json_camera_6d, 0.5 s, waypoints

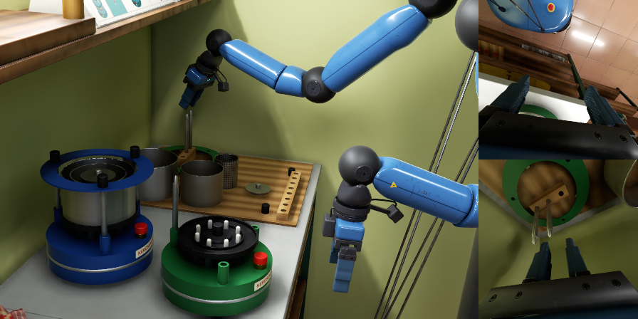R -156 -173 1834, -44 72 54, -53 28 -80, 28. L 195 218 1180, -11 93 36, -8 35 -93, 94. Base. Camera 719, 5 -93 -36
{"right": {"position": [-0.156, -0.173, 1.834], "rotation": [0.724, 0.640, -0.256, -0.528, 0.277, -0.803], "gripper": 0.028}, "left": {"position": [0.195, 0.218, 1.180], "rotation": [0.991, 0.129, -0.035, -0.079, 0.354, -0.932], "gripper": 0.094}, "base": [0.000, 0.000, 0.000]}

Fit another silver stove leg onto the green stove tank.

{"right": {"position": [-0.159, -0.163, 1.858], "rotation": [0.717, 0.643, -0.268, -0.544, 0.276, -0.793], "gripper": 0.028}, "left": {"position": [0.195, 0.219, 1.180], "rotation": [0.991, 0.128, -0.035, -0.079, 0.354, -0.932], "gripper": 0.094}, "base": [0.000, 0.000, 0.000]}
